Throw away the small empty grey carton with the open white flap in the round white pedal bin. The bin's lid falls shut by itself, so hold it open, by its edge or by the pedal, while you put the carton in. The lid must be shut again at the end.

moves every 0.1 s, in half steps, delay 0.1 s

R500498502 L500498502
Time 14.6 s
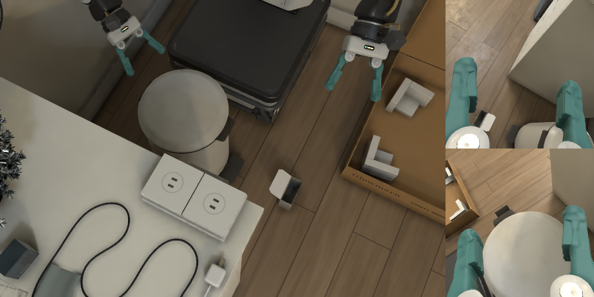C569 R449738392556550434423503436072e421648471 L551701351475554419403486520072e545628454

R505500497501498504500 L502510502502500500500
R511500492505494509500 L504530503504502503500
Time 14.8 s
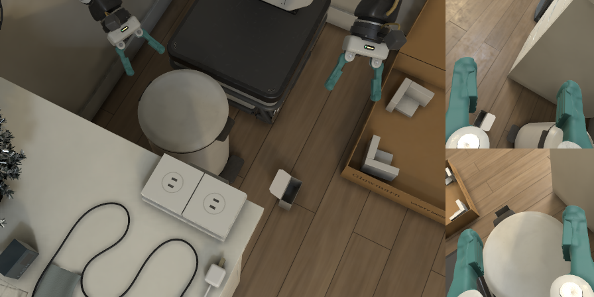C569 R449738392556550434423502436072e421648471 L551701351475554419403486520072e545628455

R519502481510490516500 L506556501507504505500
R527508474513488522500 L508578503509504506500
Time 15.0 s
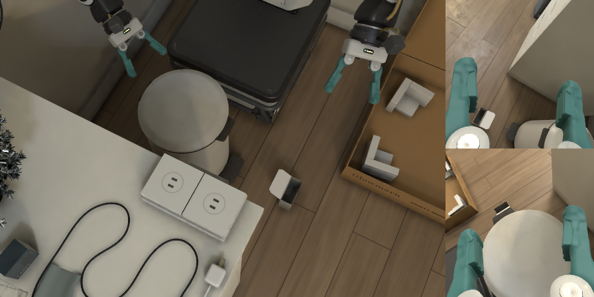C569 R450738390556554437425501434072e422647470 L552705351474555421403484521072e546627452

R533512469514488527500 L507592505511502506500
R538512468513488531500 L505598507511502506500
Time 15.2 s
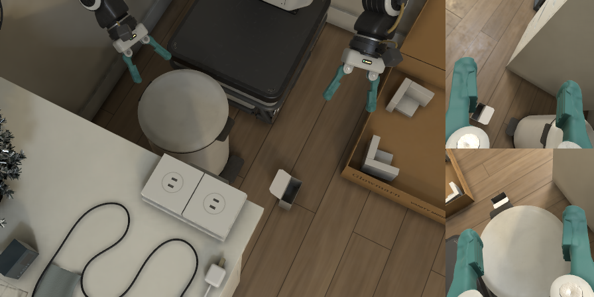C569 R455740386552564444429497430072e427645464 L552717352471558424404481521072e547628439

R541512470511488532500 L505598509509502506500
R545512473509488532500 L504598511509502506500
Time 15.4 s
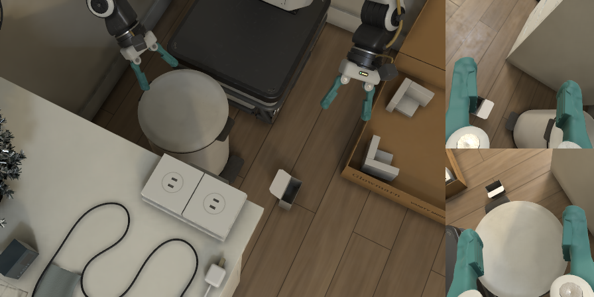C569 R459741383547572449433492426072e433644459 L553728352469560426405478522072e549631428

R550508478507488534500 L502598514509502506500
R554506483505488533500 L500598514507502505500
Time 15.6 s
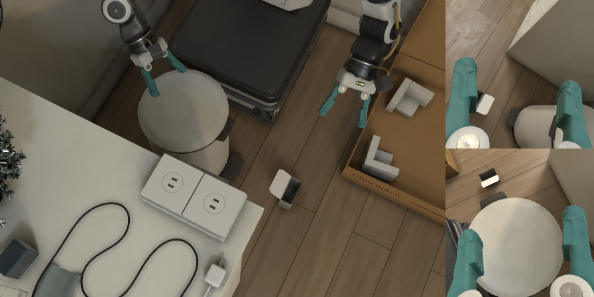C569 R464743380540579453438486423072e440642455 L553739353467562429406475522072e551635418

R555508485498492534500 L499596516506500503500
R557512487494494534500 L499596518506500503500
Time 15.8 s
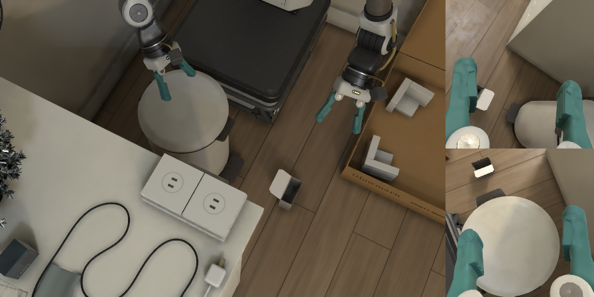C569 R470744378532583455443478421072e447641453 L553749355466563430406473521072e553642408

R556518493491494533500 L499596518506500503500
R556522495487494532500 L499596518e524582431
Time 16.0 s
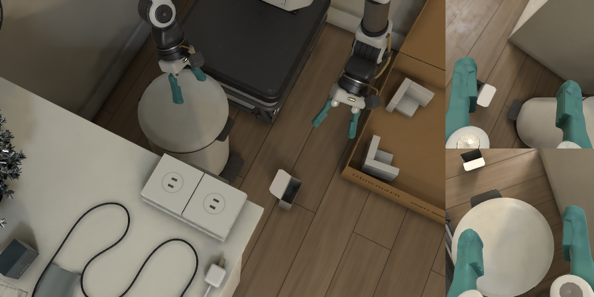C569 R476745377523585452448469420072e454641450 L553760356465564432407471521072e555650399

R553528499485494532500 L499596520504498501500e526588441
R550528502483496532500 L496596522504498501500
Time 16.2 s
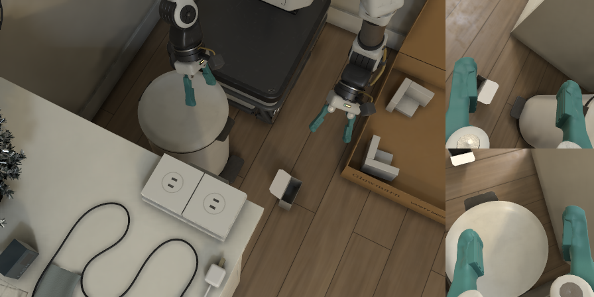C569 R482748376514584448454459421072e460642448 L553771358465565432407471520072e558659392

R546528504481496531500 L496594524
R544526505481494529500 L496592526502500500500
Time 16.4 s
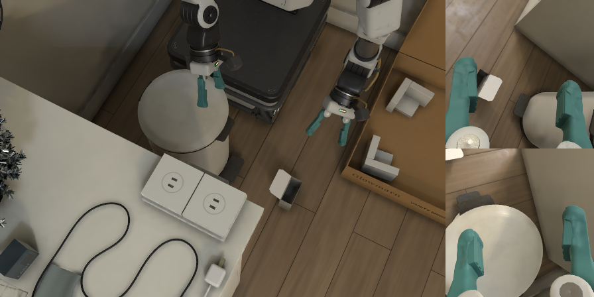C569 R487752376505582442460449424072e466644445 L552781361465565433407470520072e559670387

R545524508479494527500 L498594526
R545522509477496527500 L498594526502498500500e500602478
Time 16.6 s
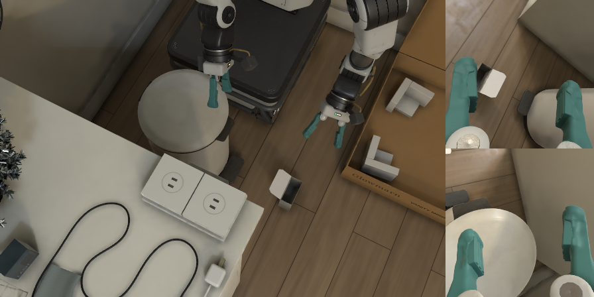C569 R492754377498577437468439427072e470647443 L552792363465565433407470520072e561681384

R543522511477496527500e529520483 L495592528e473606481
R538522512475494526500e551538476 L495588528500498500500e465604488
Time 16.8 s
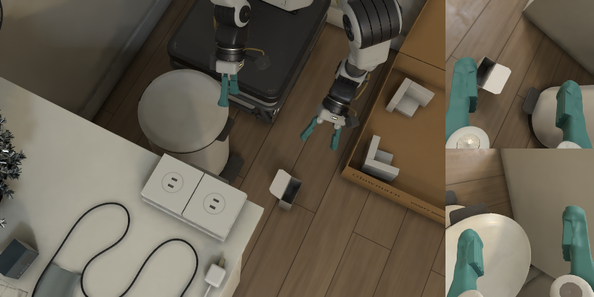C569 R497757378492571430475431432072e475651440 L552802366465566433407469519072e558692382

R531522511478494521500 L496576526e476588498
R523514510481494515500 L499556520e475570504
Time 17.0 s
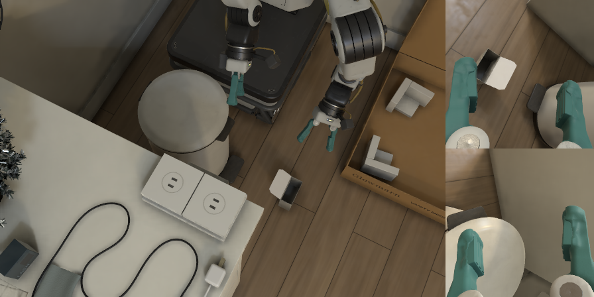C569 R501759379488565425483424438072e480655438 L551811368465565433407469519072e556702382

R511510508489498508500 L498534512e477542502
L499512506e488514500
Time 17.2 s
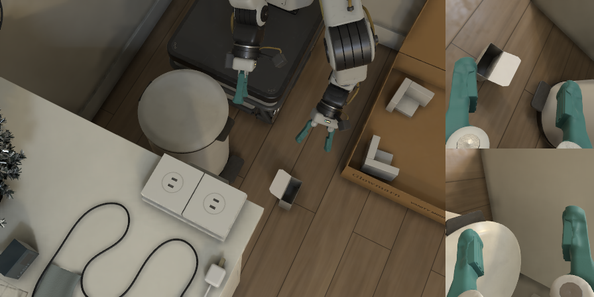C569 R502761380487560421486420441072e483657437 L551815370465565433407469519072e553707382

hold
R500496502
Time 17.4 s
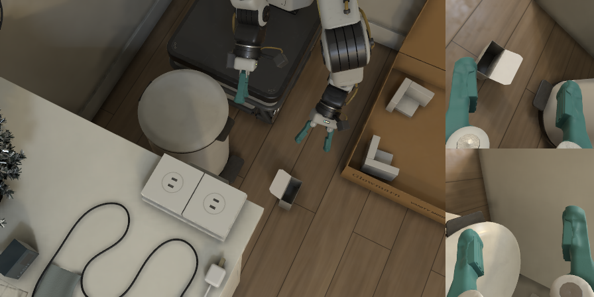C569 R502761380487560421486420441072e483657437 L551815370465566433407469519072e553708382

hold
hold
hold
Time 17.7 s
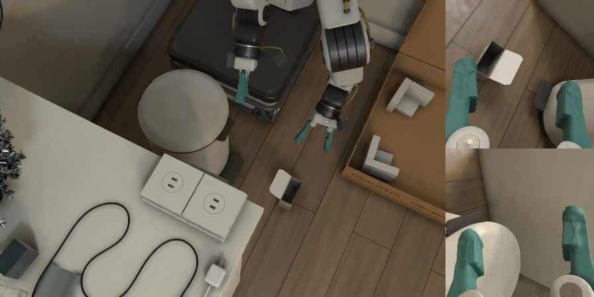C569 R502761380487560421486420441072e483657437 L551815370465566433407469518072e553708382

L500496500
R500496502
hold
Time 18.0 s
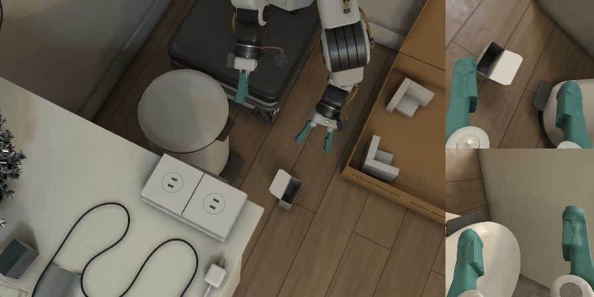C569 R502760380487560421486420441072e483657437 L551815370465566433407469518072e553707382

L500498502
hold
R498500502
R498508502e500508500 L500506502e500508500
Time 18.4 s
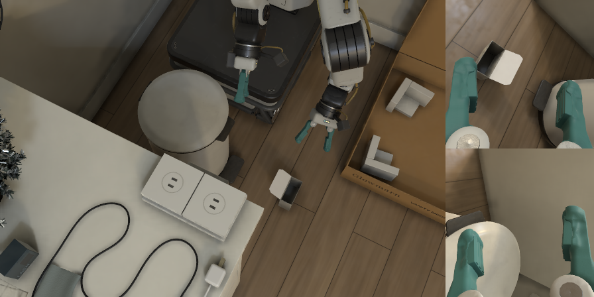C569 R502760380487560421486420441072e483657437 L551815370465566433407469518072e553707382

R500520502e502522500 L500518502e500522500
R500532500e500534500 L500532500e500534500
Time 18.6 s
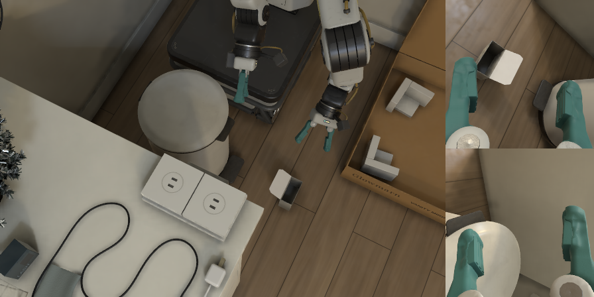C569 R502762380487560421486420441072e483659437 L551816370465566433407469518072e553710382

R500544500e500544498 L500544500e500546500
R500552502e503554494 L500552500e500554502
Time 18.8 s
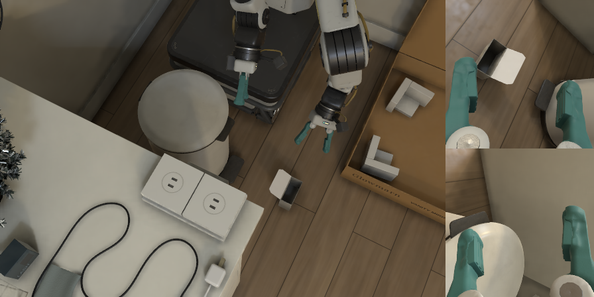C569 R502766380487560421486420441072e483664436 L551821370465566433407469518072e553715382

R500548502e503548496 L500548500e500550502
R500540502e500542498 L500540500e500542500
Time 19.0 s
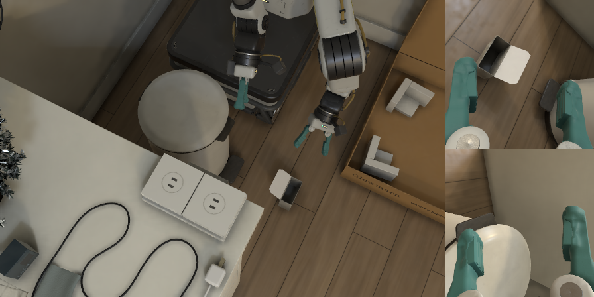C569 R502772380486560421486420441072e483669436 L551827370465566433407469518072e553720382

R500538502e500540500 L500538502e500540500
R500540502e500542500 L500538502e500540500
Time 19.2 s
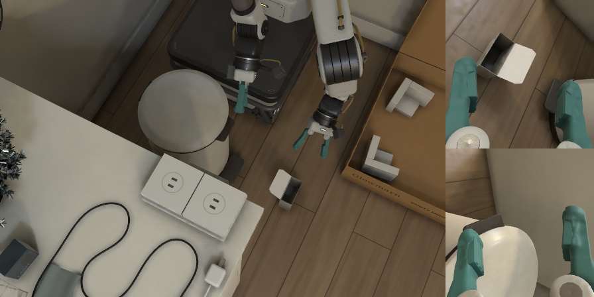C569 R502776380487560421486420441072e483674436 L551831370465566433407469518072e553725382

R500538502e500540500 L500538500e500540500
R500536502e500538500 L500536500e500538500
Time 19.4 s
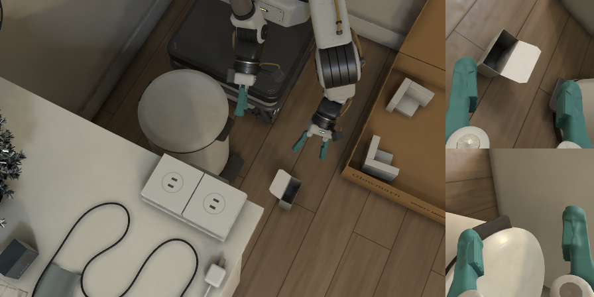C569 R502781380487560421486420441072e483678436 L551835370465566433407469518072e553729382

R500536500e500538502 L500536502e500538500
R500540500e500542500 L500540502e500542500
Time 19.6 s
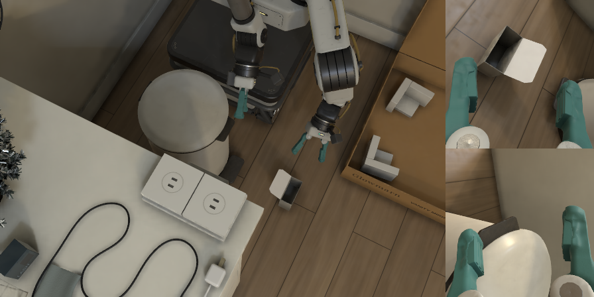C569 R502785380487560421486420441072e483682436 L551840370465566433407469518072e553733382

R498538502e500540500 L500538500e500540500
R498534502e500536502 L500534500e500536500
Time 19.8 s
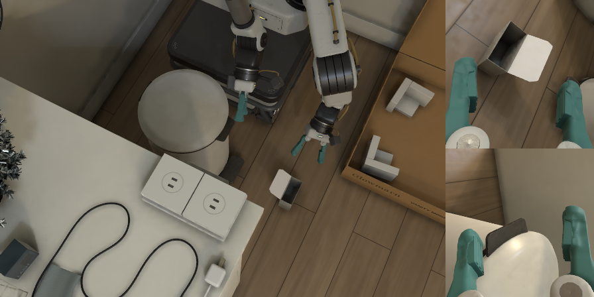C569 R502790380487560421486420441072e483687436 L551844370465566433407469518072e553737382

R500524500e497530506 L500524500e500528498
R500514500e497518506 L500512500
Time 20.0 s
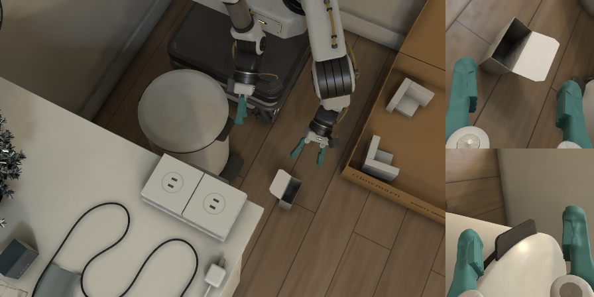C569 R502793380487560421486420441072e483690436 L551848370465566433407469518072e553741382

R500502502
hold
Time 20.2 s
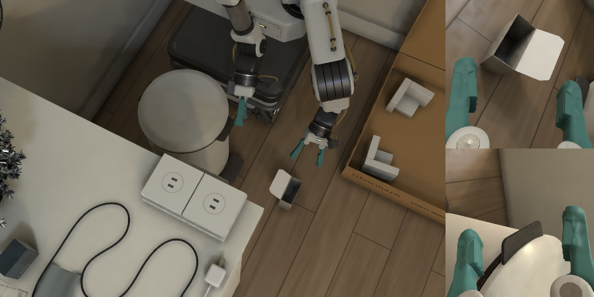C569 R502794380487560421486420441072e483691437 L551849370465566433407469518072e553741382

hold
hold
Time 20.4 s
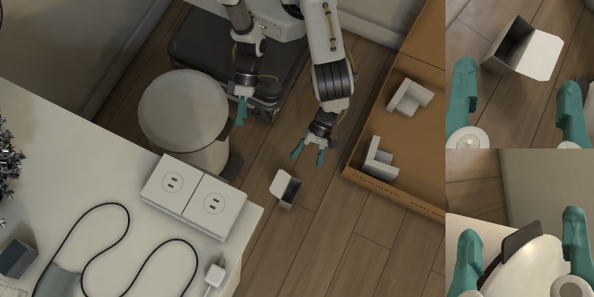C569 R502794380487560421486420441072e483691437 L551849370465566433407469518072e553741382

R491506494
R480512489
